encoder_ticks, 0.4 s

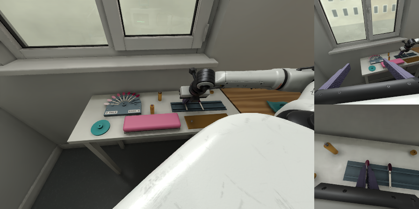R joints 89 98 -102 131 -127 72 77, 378 -476 35, 38 -28 -88, -60 -80 0, 6. L joints 25 52 48 144 -71 94 17, 327 237 367, 70 -64 -33, -67 -74 2, 128. Torso joints 277. Base. Head -40 45. Camera 133 -52 468, 55 -45 -71, -64 -77 0
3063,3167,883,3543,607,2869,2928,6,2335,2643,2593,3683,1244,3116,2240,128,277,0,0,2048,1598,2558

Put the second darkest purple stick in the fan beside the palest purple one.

3107,3127,968,3550,691,2997,2961,0,2335,2642,2593,3682,1243,3116,2239,128,277,0,0,2048,1599,2558
